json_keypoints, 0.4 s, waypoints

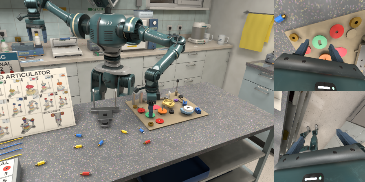R 375 -301 341, 0 0 -100, 0 -100 0, 110. L 400 478 43, -1 1 -100, -93 -37 0, 67. Base. Camera 1288 764 600, -83 -35 -43, -40 92 3
{"right": {"points": [374.9, -300.9, 461.5, 374.9, -235.7, 341.6, 375.0, -365.7, 341.4]}, "left": {"points": [400.6, 476.7, 163.3, 359.4, 461.6, 43.4, 440.4, 494.1, 43.2]}, "base": [0.0, 0.0, 0.000]}

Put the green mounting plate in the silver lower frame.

{"right": {"points": [375.3, -300.6, 462.0, 375.2, -235.4, 342.1, 375.3, -365.4, 341.9]}, "left": {"points": [400.6, 477.1, 147.3, 359.4, 461.5, 27.4, 440.3, 494.2, 27.1]}, "base": [-0.1, -0.5, 0.000]}
